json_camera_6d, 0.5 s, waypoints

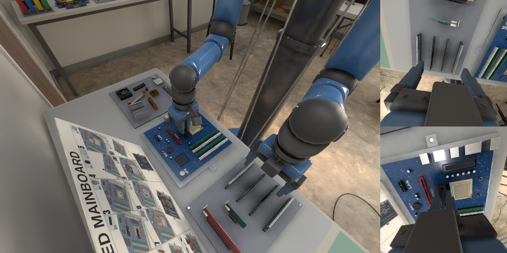R -24 6 646, -3 62 78, 78 -47 40, 15. L 199 130 452, -3 62 78, -62 -63 47, 94. Base. Camera 556, 3 -62 -78
{"right": {"position": [-0.024, 0.006, 0.646], "rotation": [-0.619, -0.625, 0.475, 0.785, -0.472, 0.401], "gripper": 0.015}, "left": {"position": [0.199, 0.130, 0.452], "rotation": [-0.783, 0.474, -0.403, -0.621, -0.625, 0.472], "gripper": 0.094}, "base": [0.000, 0.000, 0.000]}

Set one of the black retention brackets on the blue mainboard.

{"right": {"position": [-0.025, 0.015, 0.655], "rotation": [-0.619, -0.625, 0.475, 0.785, -0.472, 0.402], "gripper": 0.008}, "left": {"position": [0.199, 0.130, 0.452], "rotation": [-0.783, 0.474, -0.403, -0.621, -0.625, 0.472], "gripper": 0.094}, "base": [0.000, 0.000, 0.000]}
